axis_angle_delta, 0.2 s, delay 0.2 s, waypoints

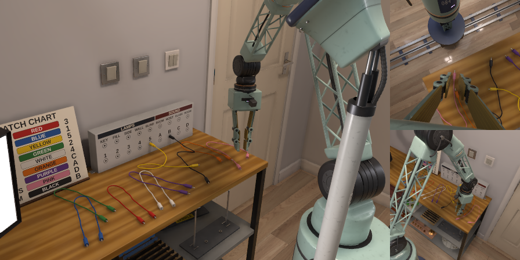R 545 -155 119, -10 7 -99, 55 83 1, 25. Camera -284 1011 849, 62 -66 -43, -71 -70 4

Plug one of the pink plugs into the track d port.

position: 0.4 -0.2 -1.7; rotation: -0.12 0.30 -0.95 1.1
